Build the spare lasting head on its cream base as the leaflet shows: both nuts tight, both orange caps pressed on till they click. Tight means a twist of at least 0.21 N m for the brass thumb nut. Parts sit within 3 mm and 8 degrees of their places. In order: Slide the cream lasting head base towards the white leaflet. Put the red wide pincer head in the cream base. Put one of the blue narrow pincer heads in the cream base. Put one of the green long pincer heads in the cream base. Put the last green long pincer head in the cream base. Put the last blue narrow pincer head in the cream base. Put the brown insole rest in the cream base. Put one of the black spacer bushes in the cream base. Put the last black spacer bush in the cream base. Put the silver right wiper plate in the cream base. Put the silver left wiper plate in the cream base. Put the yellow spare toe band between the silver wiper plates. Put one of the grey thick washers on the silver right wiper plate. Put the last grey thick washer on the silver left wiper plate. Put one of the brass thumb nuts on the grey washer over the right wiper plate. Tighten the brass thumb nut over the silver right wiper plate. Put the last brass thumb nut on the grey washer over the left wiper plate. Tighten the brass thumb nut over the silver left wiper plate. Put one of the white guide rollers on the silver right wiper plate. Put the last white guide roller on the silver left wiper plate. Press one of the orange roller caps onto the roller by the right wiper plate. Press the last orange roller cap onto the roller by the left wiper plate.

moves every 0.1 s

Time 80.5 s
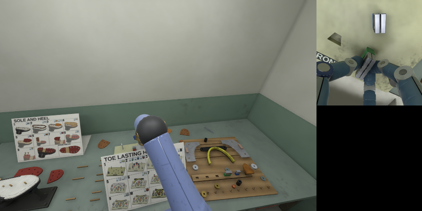C533 R479688380500600503597499524006t500481646i504504645m494504644e497570321

Rt500499500i499500500m501500500
Ri501500500m499500500
Rt500499500i501501500m499501500
Rt500499499i502501499m499501499
Rt500498500i502501500m498501500
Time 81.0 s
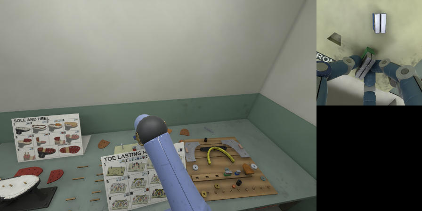C533 R479688380500600503597499524011t500478646i507506645m491506644e497570321

Rt500491500i512506501m489506501
Ri514507501m488506501
Rt500495500i513506501m489505501
Rt500501500m494503501
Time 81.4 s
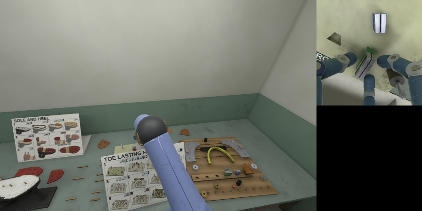C533 R479688380500600503597499524034t500470646i520512646m480511646e497570321

R500495500t500503500
R500487500t500503500
R500475500t500502500
R501465500
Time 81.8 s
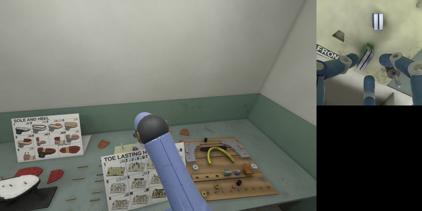C533 R479681380500600503597499524035t500474646i522513646m479512646e498567319

R512462502500496500500t500498500i502501500m497502500
R529468505499491500500
R544480508499487500500i502501500
R552491510499485500500
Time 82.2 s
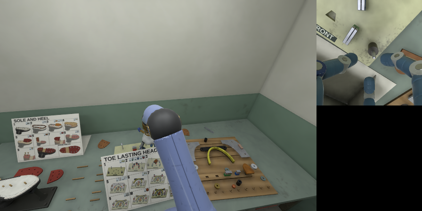C533 R489670382500600503594499534039t500472646i523514646m476514646e506560316

R555498510500484500500
R556500510500483500500
R557500510500483500500
R556500508499484500500
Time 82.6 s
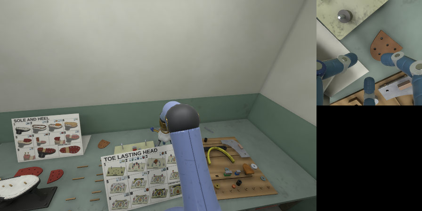C533 R516670386499600502581499558040t500472646i524514646m476514646e518558319

R557500506499484499500
R556499503500483499500
R556499499500482500500
R557500496500482500500
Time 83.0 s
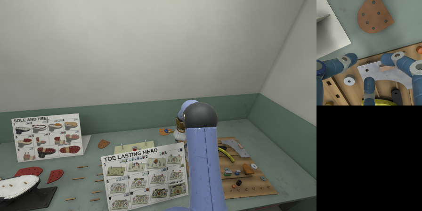C533 R539670387499600501565500576040t500472646i524514646m476514646e531558321

R555500492500483500500
R555500488500483500500
R554500485500483500500
R554500482500483499500
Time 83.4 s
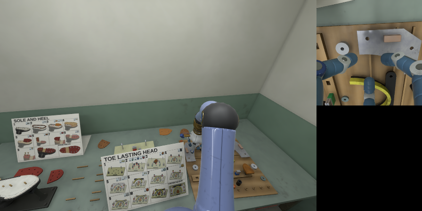C533 R562670382499600501544500590040t500472646i524514646m476514646e544557319

R551499478499483499500
R550499474499483499500
R549500473500483500500
R548500471500483500500
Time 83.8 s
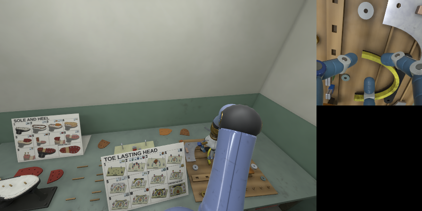C533 R581670372499600501523500597040t500472646i524514646m476514646e555556314

R548500470500484500500
R548499470500484499500
R544505473499485499500
R538514477499487499500
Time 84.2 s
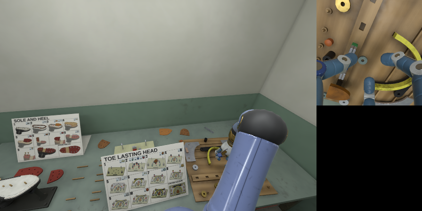C533 R600670360499600500500500600040t500472646i524514646m476514646e565555309

R528521484500491500500
R515522491500495500500
R505517497
R500509499
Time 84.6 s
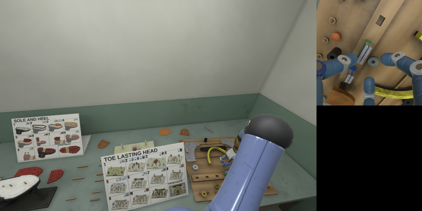C533 R608679356499600500491500600040t500472646i524514646m476514646e572560309

R500502500500500499500
hold
hold
R499508499
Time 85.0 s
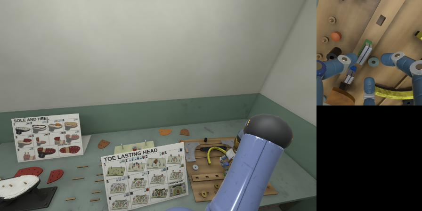C533 R608679356500600500491500600040t500472646i524514646m476514646e572560310

R499517498
R499520499
R500517500
R500510500
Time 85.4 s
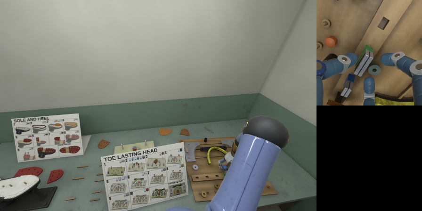C533 R607686355500600499491501600040t500472646i524514646m476514646e574563312

R500504500
hold
Rt500502500i498499500m501499500
Rt500505500i496497500m503498500
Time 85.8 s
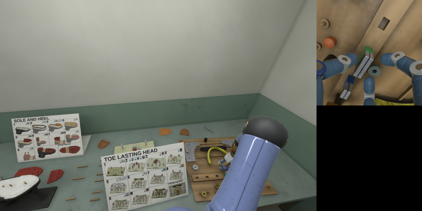C533 R607687355500600500491500600039t500473646i523514646m476514646e574564313

hold
Rt500505500i496497500m503498500
Rt500505500i496498500m503498500
Rt500505500i496498500m503498500
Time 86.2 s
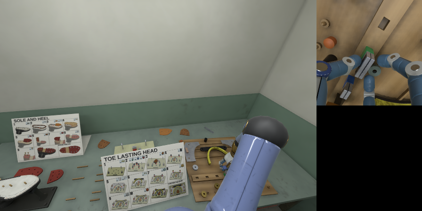C533 R607687355500600500491500600029t500478647i519511647m479512646e574564313

Rt500499500i496498500m503498500
Rt500498500i496498500m503498500
Rt500498500i496498500m503498500
Ri496498500m504498500
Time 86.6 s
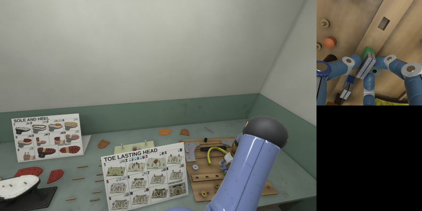C533 R607687355500600500491500600023t500478647i514508647m483510646e574564313

Ri496497500
Ri496497500m504498500
Ri496497500m504498500
hold
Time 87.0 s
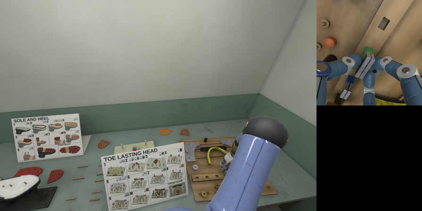C533 R607687355500600500491500600016t500478647i510505647m487507646e574564313

Rm504498500
Rm504498500
Rt500503499i496498498m503498499
Rt500510496i488494493m509495494
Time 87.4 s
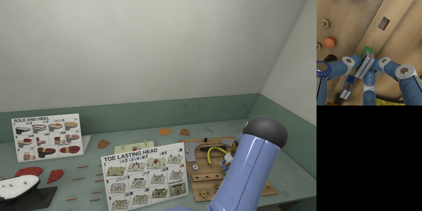C533 R607687355500600500491500600013t500478647i509505647m491505646e574564313

Rt500515493i482490487m515491489
Rt500516492i483489487m516491488
Rt500515493i483489488
R500499500m515491490
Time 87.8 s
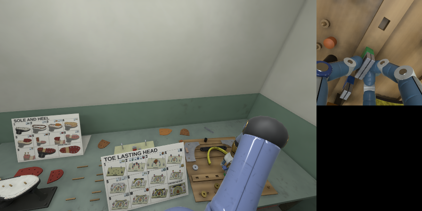C533 R607688355500600500491500600006t500481645i504504644m493504644e574564313

hold
R500498500
R500490500
R499482501
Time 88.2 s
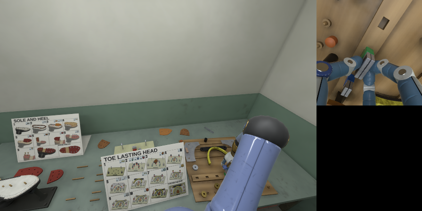C533 R607685355500600500491500600006t500480646i504504645m493504644e574563312

R494475505500498500500
R487472512500496500500
R475476523500492500500
R465483532500489500500
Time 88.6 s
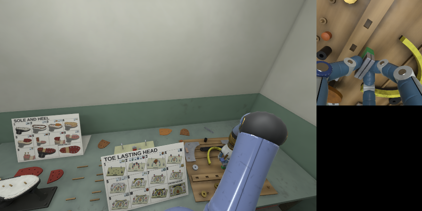C533 R600675362500600500483500599006t500480646i504504645m493504644e568558310

R459490537500487500500
R459494537500486500500
R459497537500486500500
R458499538500486500500
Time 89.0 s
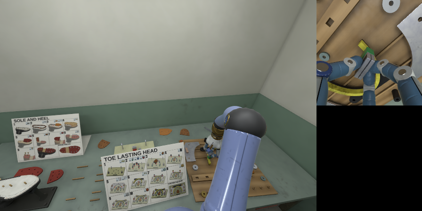C533 R583673378501600500464501593006t500480646i504504645m493504644e561560317

R458500538500487500500
R458500538500487501500
R458499538500486500500
R458499538500486500500
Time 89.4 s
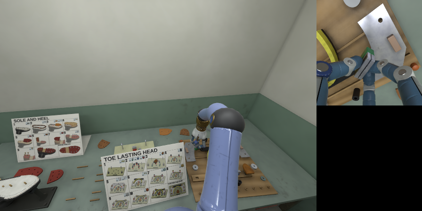C533 R565673394501600499447501585006t500480646i504504645m493504644e555566325

R457500536501486500500
R456500533501486500500
R452499529501485500500
R449499525500485500500
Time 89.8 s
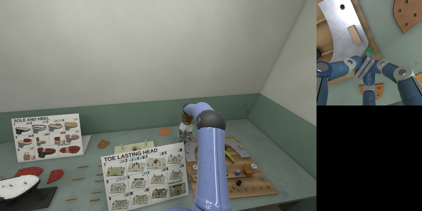C533 R549673406501600499432501574006t500480646i504504645m493504644e547574333

R447499518500484500500
R445500511501484500500
R444499502501483500500
R444499496500484500500
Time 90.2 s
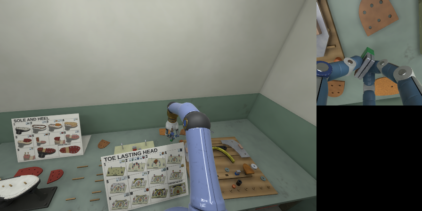C533 R523673410501600499415502553006t500480646i504504645m493504644e537578337

R446499489500484500500
R447500483500485500500
R448499477500486501500
R449499474500486501500
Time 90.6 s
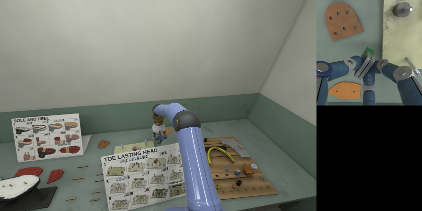C533 R501673403501600499406501534006t500480646i504504645m493504644e527576335

R451499473500486500500
R451499473500486500500
R451499473500487500500
R452499473500487500500
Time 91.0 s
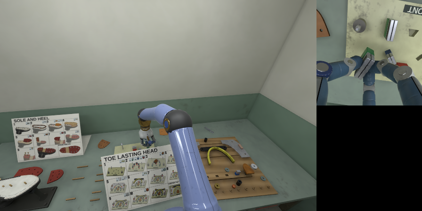C533 R480673392502600500401502515006t500480646i504504645m493504644e518572331

R451500472499487500500
R453501473499487500500
R456503475500488500500
R457506476500488500500
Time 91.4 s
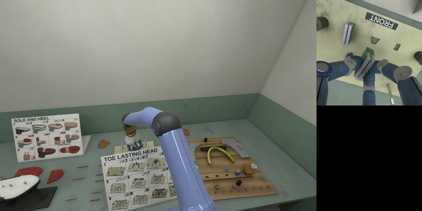C533 R464674382502600500400502499006t500480646i504504645m493504644e509572328

R460511478500489500500
R467515482500491500500
R478518487500494501500
R487517492500496501500
